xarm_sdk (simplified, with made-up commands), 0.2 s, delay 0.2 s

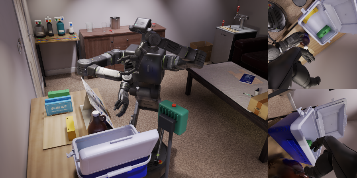R 482 -39 1025, 39 -48 -79, 77 63 0, 54, tips 15 12 124, 24 81 126, 6 81 125, -10 41 66, -21 39 60. L 527 13 1351, 59 -80 -14, 8 -11 99, 50, tips 15 -14 124, 23 -79 125, 6 -80 125, -10 -40 66, -22 -39 60. Base. Camera 1522 404 1817, -83 -27 -49, -31 95 0
right.set_servo_cartesian([482.4, -39.0, 1025.2, 179.9, 38.2, 129.2])
right.set_gripper_position(480)
right.move_thumb(15.1, 11.8, 124.0)
right.move_index(23.8, 81.0, 125.5)
right.move_middle(6.3, 81.2, 125.1)
right.move_ring(-10.1, 40.6, 65.8)
right.move_little(-21.1, 39.2, 59.6)
left.set_servo_cartesian([527.3, 12.8, 1350.8, 98.1, 0.0, 36.4])
left.set_gripper_position(443)
left.move_thumb(15.1, -14.2, 124.4)
left.move_index(23.5, -78.9, 125.3)
left.move_middle(6.0, -79.7, 124.9)
left.move_ring(-10.0, -40.3, 66.1)
left.move_little(-21.7, -38.6, 59.6)
base.move(0.0, 0.0, 0.0)

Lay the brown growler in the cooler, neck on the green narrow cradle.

right.set_servo_cartesian([482.4, -38.9, 1025.2, 179.9, 38.2, 129.2])
right.set_gripper_position(665)
right.move_thumb(16.3, -14.2, 122.6)
right.move_index(22.5, 62.2, 123.8)
right.move_middle(4.3, 93.2, 125.1)
right.move_ring(-12.0, 42.0, 76.5)
right.move_little(-21.7, 39.6, 69.1)
left.set_servo_cartesian([527.4, 12.9, 1350.8, 98.1, 0.1, 36.4])
left.set_gripper_position(445)
left.move_thumb(14.3, -14.9, 124.5)
left.move_index(23.5, -79.5, 125.8)
left.move_ring(-10.0, -40.3, 66.2)
left.move_little(-21.4, -38.6, 59.5)
